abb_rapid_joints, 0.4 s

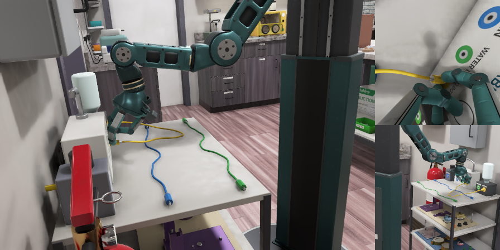R joints 32 31 69 -1 -110 -4, 526 -272 47, 44 -24 -87, 76 -41 50, 26, tips 0 29 106, 15 8 146, -15 9 146. Torso joints 752. Base. Camera 897 447 350, -63 -70 -33, -73 68 -7
MoveAbsJ [31.6,30.8,69.2,-0.7,-110.1,-3.7], vmax, fine, tool0;
g_MoveTo 25.5;
Set_thumb [0.0,29.3,105.9];
Set_index [14.5,8.4,145.9];
Set_middle [-14.9,8.6,145.7];
Set_torso [751.7];
Set_base [0.0,0.0,0.0];

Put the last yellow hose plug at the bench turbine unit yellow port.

MoveAbsJ [31.6,31.2,68.5,-0.7,-109.6,-3.6], vmax, fine, tool0;
g_MoveTo 47.9;
Set_thumb [0.0,29.2,103.9];
Set_index [31.0,17.8,148.4];
Set_middle [-31.5,18.1,148.3];
